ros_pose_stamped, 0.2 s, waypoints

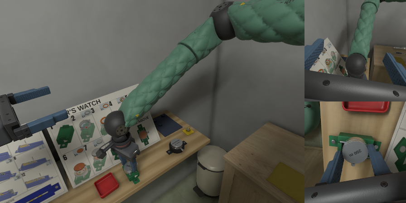R 620 150 50, 0 0 -100, 87 49 0, 46. L 579 290 412, 33 -94 -7, -93 -31 -20, 110. Camera 162 190 588, 81 -30 -51, -41 -91 -11
right_pose: {position: {x: 0.6202, y: 0.1501, z: 0.0505}, orientation: {x: 0.504, y: 0.864, z: -0.002, w: 0.001}}
right_gripper: {position: 0.0457}
left_pose: {position: {x: 0.5785, y: 0.2895, z: 0.4119}, orientation: {x: 0.550, y: -0.483, z: 0.593, w: 0.336}}
left_gripper: {position: 0.1100}

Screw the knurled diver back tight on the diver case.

right_pose: {position: {x: 0.6200, y: 0.1496, z: 0.0500}, orientation: {x: 0.552, y: 0.834, z: -0.003, w: 0.001}}
right_gripper: {position: 0.0368}
left_pose: {position: {x: 0.5787, y: 0.2895, z: 0.4119}, orientation: {x: 0.550, y: -0.483, z: 0.593, w: 0.335}}
